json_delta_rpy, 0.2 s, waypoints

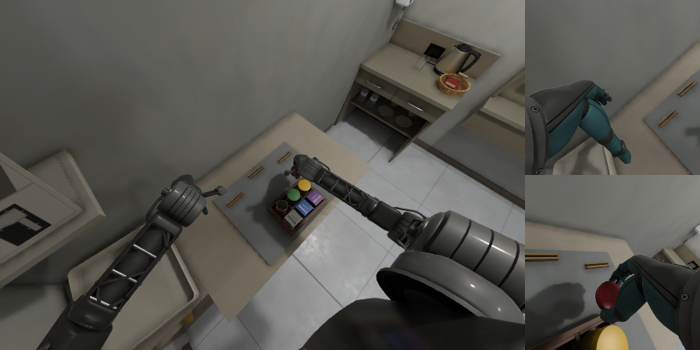R 422 -478 128, 0 0 -100, 68 -73 1, 55, tips 15 13 124, 23 82 125, 6 82 125, -10 42 56. L 517 -50 357, 0 0 -100, -98 18 0, 96, tips 15 12 123, 21 -106 124, 4 -106 125, -13 -107 122. Base. Camera 207 -45 927, 34 -33 -88, -69 -72 0

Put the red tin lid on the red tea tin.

{"right": {"position": {"x": -36.5, "y": 89.2, "z": 12.7}, "rotation": {"roll": 0.5, "pitch": 0.4, "yaw": 2.8}, "grip": 0.42, "thumb": {"thumb_x": 0.3, "thumb_y": 8.4, "thumb_z": -0.8}, "index": {"index_x": 0.3, "index_y": -3.7, "index_z": -0.2}, "middle": {"middle_x": 0.0, "middle_y": -3.8, "middle_z": -1.4}, "ring": {"ring_x": 0.0, "ring_y": -0.8, "ring_z": 0.5}}, "left": {"position": {"x": -0.2, "y": 0.0, "z": 0.0}, "rotation": {"roll": -0.1, "pitch": -0.1, "yaw": 0.8}}, "base": {"forward": -0.6, "left": 0.0, "turn_left": 0.0}}
